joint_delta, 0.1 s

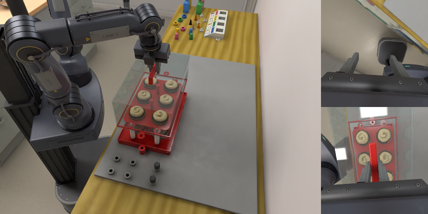R joints -6 0 0 92 -7 81 -55, 402 -230 281, 13 23 -96, 87 -49 0, 16. L joints -28 2 -32 89 -19 88 -4, 382 333 264, 0 0 -100, 0 -100 0, 75. Torso joints 510. Base. Camera 252 -899 800, 17 67 -72, 97 -25 0

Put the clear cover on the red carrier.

R500500500501500499500485 B500500500
